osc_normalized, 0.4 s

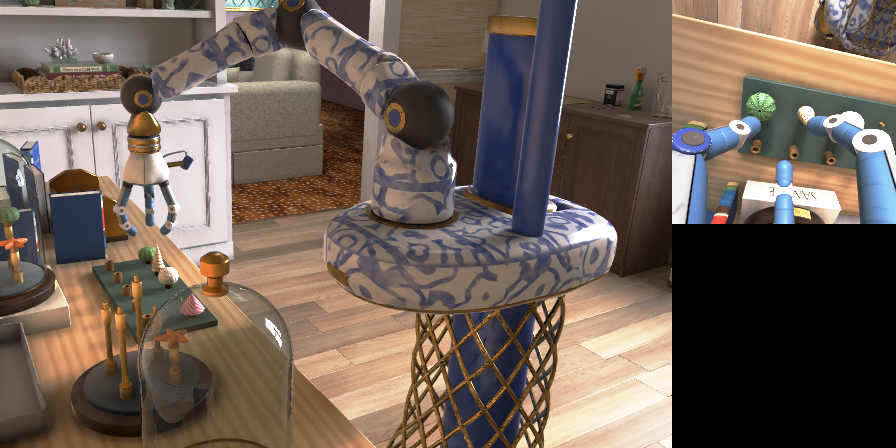R 408 -381 105, 0 1 -100, 32 95 1, 51, tips 0 -34 146, 29 17 147, -29 17 147. Base. Camera 731 856 547, -49 -81 -33, -86 51 4

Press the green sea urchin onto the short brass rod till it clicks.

[-0.019, -0.177, -0.059, -0.006, 0.003, -0.029, 0.28, 0.000, 0.000, 0.000, 0.000, 0.000, 0.000, 0.000, 0.000, 0.000, 0.000, 0.000, 0.000]
